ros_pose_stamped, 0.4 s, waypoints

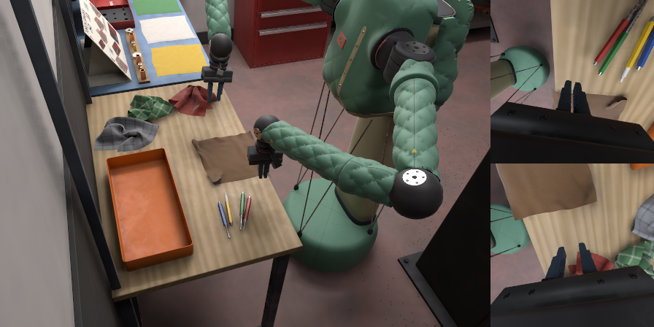R 617 -128 982, 17 17 -97, 98 0 17, 26. L 548 263 931, -1 0 -100, 99 -17 -1, 6. Base. Camera 967 1176 2011, -25 -65 -72, -95 31 5
right_pose: {position: {x: 0.6170, y: -0.1282, z: 0.9823}, orientation: {x: -0.696, y: -0.707, z: -0.123, w: 0.001}}
right_gripper: {position: 0.0261}
left_pose: {position: {x: 0.5483, y: 0.2631, z: 0.9309}, orientation: {x: -0.765, y: -0.644, z: 0.002, w: 0.004}}
left_gripper: {position: 0.0060}
base: {forward: 0.0000, left: 0.0000, turn_left: 0.000}

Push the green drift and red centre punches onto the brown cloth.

right_pose: {position: {x: 0.6168, y: -0.1283, z: 0.9824}, orientation: {x: -0.696, y: -0.707, z: -0.123, w: 0.001}}
left_pose: {position: {x: 0.5689, y: 0.2803, z: 0.9254}, orientation: {x: -0.786, y: -0.618, z: -0.001, w: 0.003}}
left_gripper: {position: 0.0460}
